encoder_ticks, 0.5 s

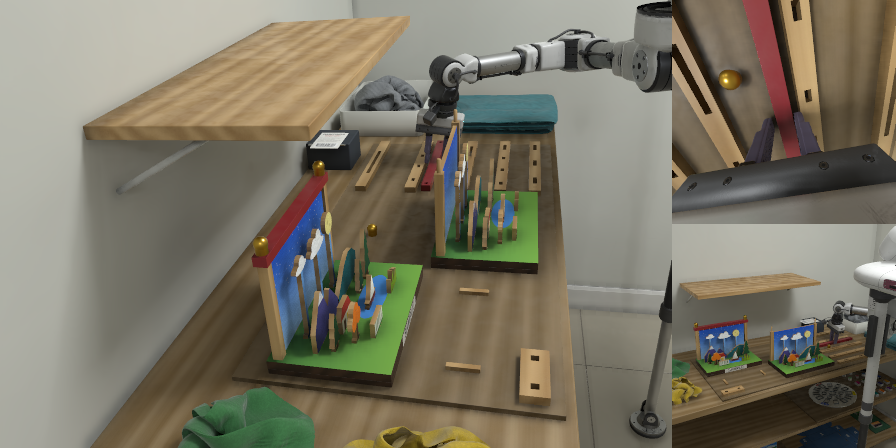R joints 70 82 -90 111 -102 86 -51, 720 -112 31, 14 1 -99, 99 4 14, 29. Torso joints 630. Base. Camera 466 1376 635, 30 -84 -45, -95 -29 -9
2846,2982,1020,3315,883,3028,1467,29,630,0,0,2048

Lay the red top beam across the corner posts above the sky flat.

2807,2991,1013,3254,939,3073,1448,29,630,0,0,2048
